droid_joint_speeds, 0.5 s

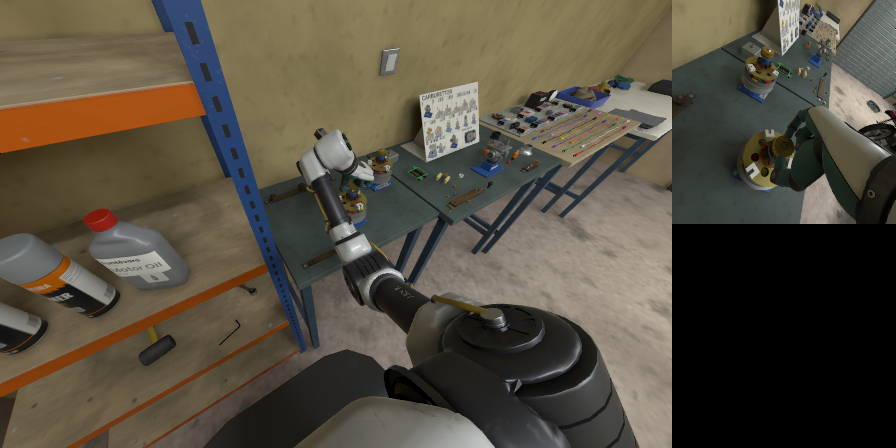R joints 41 10 84 -29 -108 74, 543 -406 149, 17 1 -99, 1 -100 -1, 17, tips 17 24 107, 18 68 108, 6 45 63, -10 43 56, -22 42 51. Torso joints 360. Base. Head -31 46. Camera 75 -46 611, 57 -36 -73, -52 -85 1

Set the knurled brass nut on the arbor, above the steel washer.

[-0.16, 0.24, 0.34, 0.67, 0.23, -1.17, 0.77, -0.002, -0.007, 0.000, -0.001, 0.008, 0.000, 0.000, 0.000, 0.000, 0.000, 0.000, 0.000, 0.000, 0.000, 0.000, 0.000, 0.000, 0.000, 0.000, 0.00, 0.00]
